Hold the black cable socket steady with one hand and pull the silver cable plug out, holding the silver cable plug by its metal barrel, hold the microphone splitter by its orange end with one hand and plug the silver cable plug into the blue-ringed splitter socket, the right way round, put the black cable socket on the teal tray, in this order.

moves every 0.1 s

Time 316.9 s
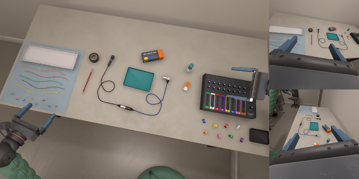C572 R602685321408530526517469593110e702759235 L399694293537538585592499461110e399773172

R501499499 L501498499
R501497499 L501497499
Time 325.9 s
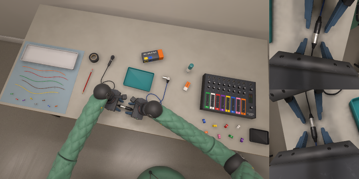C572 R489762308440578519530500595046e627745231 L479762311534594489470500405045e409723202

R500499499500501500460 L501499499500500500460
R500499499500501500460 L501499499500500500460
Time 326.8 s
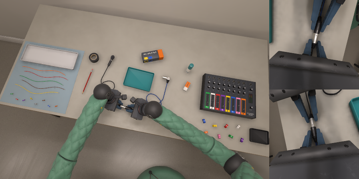C572 R489762308440578519530500595017e627745231 L479762311534593489470500405017e409723202

L495497501
L491497502
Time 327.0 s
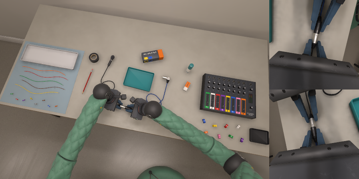C572 R489762308440578519530500595017e626745231 L478762311534593489470500405017e409723202

L488497503500500501500
L485497504
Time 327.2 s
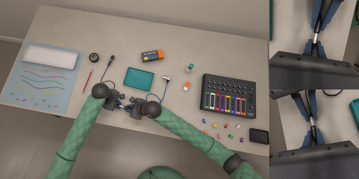C572 R488762308440577519530500595017e626745231 L476762312534593489470499405017e408722202

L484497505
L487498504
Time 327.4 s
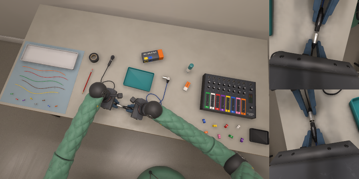C572 R489762308440578519530500595017e627745231 L473762313533594489470499405017e407721203

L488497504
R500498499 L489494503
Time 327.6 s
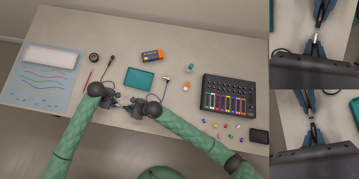C572 R489762308440578519530500595017e627745231 L470762314533594489470499405017e406720203

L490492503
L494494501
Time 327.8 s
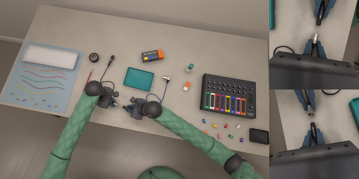C572 R489762308440578519530500595017e627745231 L468761315534594489470500405017e405719203

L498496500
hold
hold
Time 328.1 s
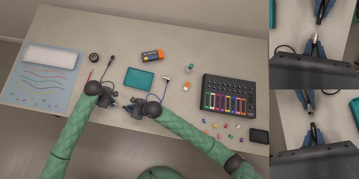C572 R489762308440578519530500595017e627745231 L468760315533594489470499405017e405719203

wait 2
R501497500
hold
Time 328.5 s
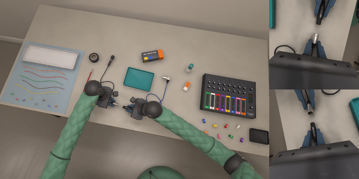C572 R489762308440578519530500595017e627745231 L468760315533594489470499405017e405719203

hold
hold
R500498499500500500518
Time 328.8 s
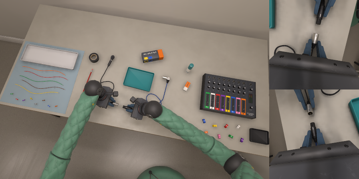C572 R489761308440578519530500595017e627745231 L468760315533594489470499405017e405719203

hold
hold
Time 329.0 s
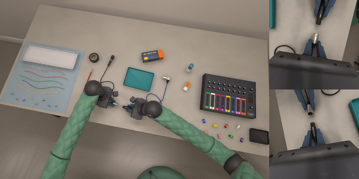C572 R489761308440578519530500595021e627744231 L468760315533594489470499405017e405719203

R501499499
hold
hold
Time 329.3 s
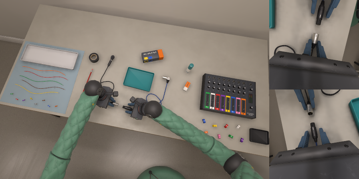C572 R489761308440578519530500595035e627744231 L468760315533594489470499405017e405719203

R502495498500500500510 L501497499500499500500e505504502
R504490498 L501494499500497500500
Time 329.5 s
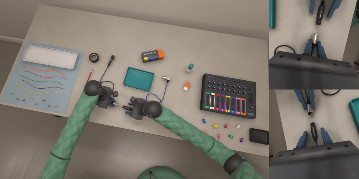C572 R489761308440578519530500595045e627744231 L468760315533594489470499405017e405719203

R507482499500499500500 L501489500500494500500
R511472500500498500500e504494510 L501483501500490500500
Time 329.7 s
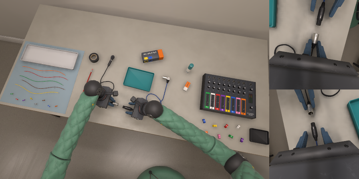C572 R490758308440578519530500595045e628744232 L468759315534594490474499403017e405719202

R516467506500496500539e507491515 L504481502500486500500
R520471516500495500500 L508483504500483500500
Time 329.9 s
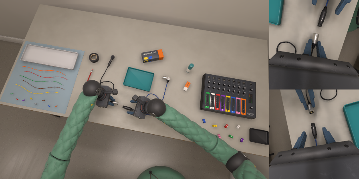C572 R493752308440578517528500596066e629743234 L468755315535594493483499401017e405720202

R525478528500494500500 L514486508500481500500
R527487538500494500500 L518492512500481499500
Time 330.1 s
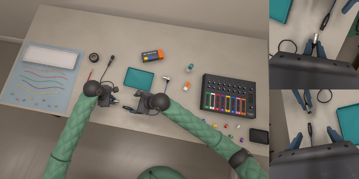C572 R497748312439578515525500597084e633739239 L470753316535594497493499400017e406721202

R529492546500494500500 L522496514500480499500e523517508
R529495546500493500500 L523498514500481500500e525517509
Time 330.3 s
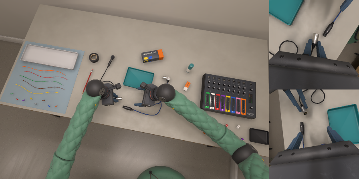C572 R504746324439578512519500598084e636735244 L475752320536593503511499401017e410724203

R529494546500493500500 L523499514500481500500e525516510
R529494546500494500500 L523498514500481500500e524515511
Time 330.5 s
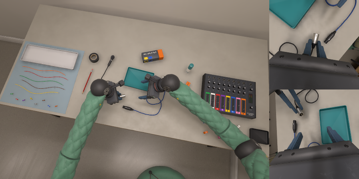C572 R510745334438578509514500599084e638730249 L480752324535593507525498403017e415727204

R529495545500494500500 L523498514500481500500e525515512
R529495546501493500500 L523498515501481500500e526514512
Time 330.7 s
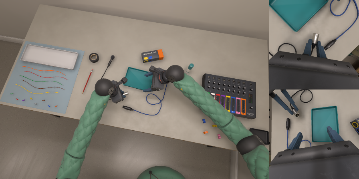C572 R515744343438578506510500600084e639726254 L484752327534593512538498407017e420731206

R529494547501493500500 L523499515501481500500e527514512
R528494546500494500500 L522499514500481500500e528513513
